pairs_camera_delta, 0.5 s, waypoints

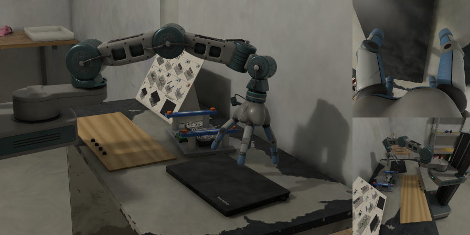R 208 104 1429, -16 96 23, 96 21 -20, 160, tips 0 -93 157, 94 0 158, 0 93 158, -93 0 157. Base. Camera 641, 1 -95 -32

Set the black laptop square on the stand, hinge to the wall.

position x=+0 y=+54 z=+16 rotation rx=+0.1 ry=+0.2 rz=-0.4 index index_x=+0 index_y=+0 index_z=+0 middle middle_x=+0 middle_y=+0 middle_z=+0 ring ring_x=+0 ring_y=+0 ring_z=+0 | base forward=+0 left=+0 turn_left=+0.0
